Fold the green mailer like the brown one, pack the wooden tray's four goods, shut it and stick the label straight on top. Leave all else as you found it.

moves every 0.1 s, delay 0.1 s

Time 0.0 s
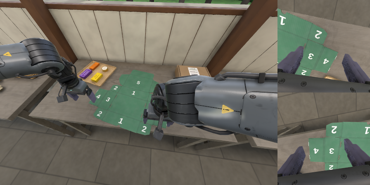C553 R521603284500600501401500512094e569494234 L426607316500600500401500512094e387517255 E507553

hold
R500499500 L500499500
R500495500e500495500 L500495500e500495500
R500490500e500490500 L500490500e500490500
R500486500e500486501 L500486501e500486500
R500483500e500482500 L500483500e500482500
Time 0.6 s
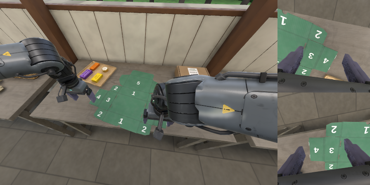C553 R521603284500600501401500512094e569493234 L426606316500600500401500512094e387516255 E507553

R500479500e500479499 L500478500e500479500
R500475500e501478498 L500474500e501477499
R500476500e501479498 L500476500e501478499
R500479500e500480499 L500480500e500480500
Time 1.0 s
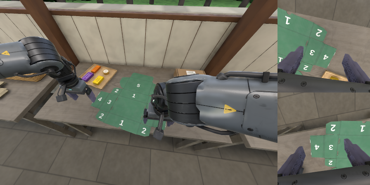C553 R521602284500600501401500512094e569494233 L426605316500600500401500512094e387516254 E507553

R500480500e500480500 L500481500e500481500
R500480500e500480500 L500480500e500480500
R500479500e500480500 L500479500e500480500
R500481500e500480500 L500480500e500480500
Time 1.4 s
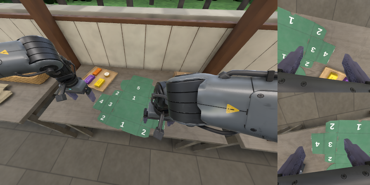C553 R521601284500600501401500512094e569493233 L426605316500600500401500512094e387516254 E507553

R500480500e500480500 L500480500e500480500
R500481500e500480501 L500481500e500480500
R500479500e500479500 L500480500e500479500
R500480500e500480501 L500481500e500480501
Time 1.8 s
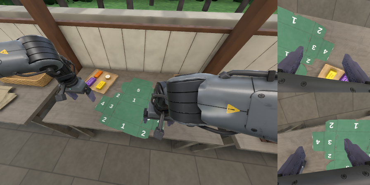C553 R521601284500600501401500512094e569493233 L426605316500600500401500512094e387516254 E507553

R500480500e500480500 L500480500e500480500
R500481500e499480500 L500480500e500480500
R500480500e499480500 L500480500e500480500
R500480500e500480500 L500480500e500480500
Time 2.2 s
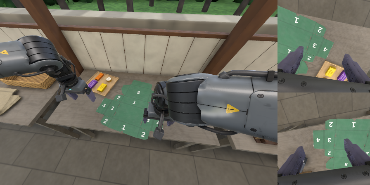C553 R521601284500600501401500512094e569493233 L426605316500600500401500512094e387516254 E507553

R500480500e500480500 L500480500e500480500
R500480500e500480500 L500480500e500480500
R500480500e500480500 L500480500e500480500
R500480500e500480500 L500480500e500480500
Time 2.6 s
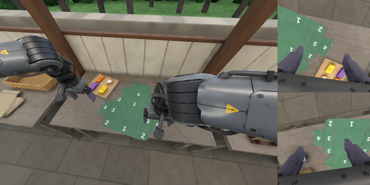C553 R521601284500600501401500512094e569493233 L426605316500600500401500512094e387516254 E507553

R500481500e500480501 L500481500e500480500
R500480500e500480501 L500480500e500480500
R500480500e500480501 L500480500e500480500
R500483500e499481502 L500483500e499481501
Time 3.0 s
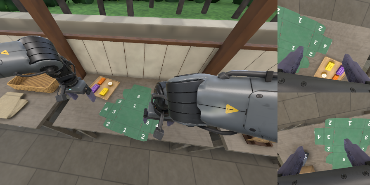C553 R521602284500600501401500512094e569492233 L426605316500600500401500512094e387515254 E507553

R500487500e499483504 L500487500e499484502
R500492500e499489502 L500492500e499489501
R500496500e500495500 L500496500
hold
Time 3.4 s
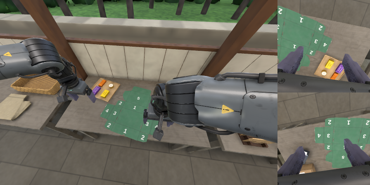C553 R521603284500600501401500512094e569494234 L426607316500600500401500512094e387517255 E507553

hold
hold
B502500501
B510502503
B523506507
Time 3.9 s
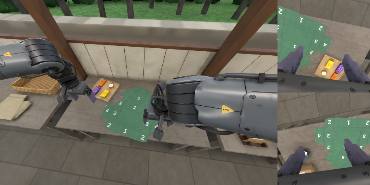C553 R521603284500600501401500512094e569494234 L426607316500600500401500512094e387517255 E507553

B536509510
B546511514
B554513516
B558514517
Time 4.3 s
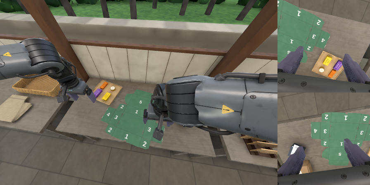C553 R521603284500600501401500512094e569494234 L426607316500600500401500512094e387517255 E507553

B559515518
B557514517
B551513515
B542510513
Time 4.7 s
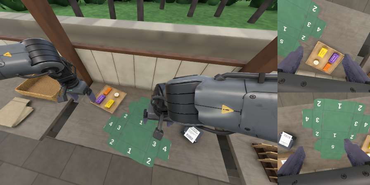C553 R521603284500600501401500512094e569494234 L426607316500600500401500512094e387517255 E507553

B531507510
B518504506
hold
hold
